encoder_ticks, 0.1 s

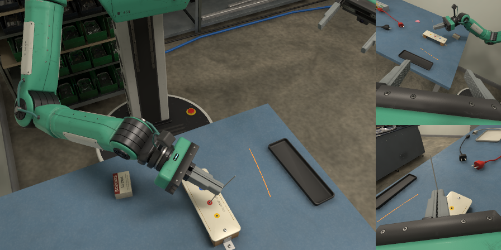R joints 39 22 -37 92 -127 42 -13, 743 -37 955, 64 68 -34, 73 -68 1, 1. L joints 14 76 -2 107 -49 63 -52, 535 374 1103, 34 -84 -42, -91 -40 5, 110. Torso joints 628. Camera 1122 -233 1642, -62 22 -75, 34 94 -1
2495,2293,1629,3097,605,2526,1899,1,2208,2912,2023,3267,1492,2766,1451,110,628

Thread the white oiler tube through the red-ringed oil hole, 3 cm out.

2498,2292,1625,3094,601,2536,1904,4,2208,2912,2023,3267,1492,2766,1451,110,628
